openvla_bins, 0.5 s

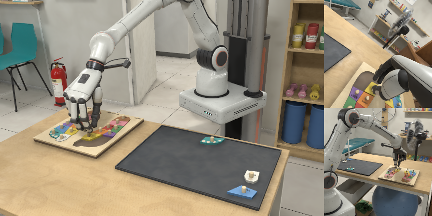R -254 59 1177, 2 92 40, -50 36 -79, 15, tips 21 48 177, 34 85 179, 9 85 178, -14 57 94, -31 56 84. Camera 588, -4 -91 -40

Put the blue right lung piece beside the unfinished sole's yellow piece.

199 139 79 128 126 126 29 128 128 128 128 128 128 128 128 128 128 128 128 128 128 128
